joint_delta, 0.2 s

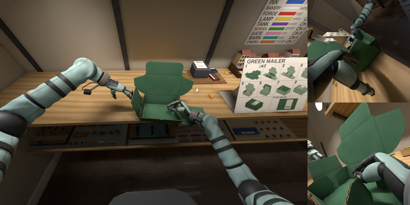R joints 20 24 -9 92 117 -44 1, 531 -111 911, 6 98 -21, 94 1 34, 0, tips 13 43 101, 19 45 106, 3 40 103. L joints 70 50 -48 78 130 -82 -42, 568 132 963, 16 -10 -98, 12 99 -8, 76, tips 12 4 105, 18 -83 105, 3 -86 105. Torso joints 237. Base. Head -3 39. Camera 147 -4 1362, 69 -4 -73, -5 -100 1

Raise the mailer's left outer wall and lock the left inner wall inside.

R502509496514491509519500t503516491i498483491m500497498 L534520469497487450533499t500500500i500500500m500502501 B500500500
